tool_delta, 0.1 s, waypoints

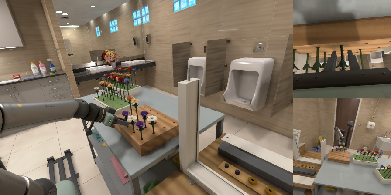R -143 346 599, 65 61 45, -57 0 82, 28. Base. Camera 566, -4 35 93, 99 10 0

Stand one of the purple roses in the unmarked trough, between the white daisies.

R500501513500500500500 B500500500
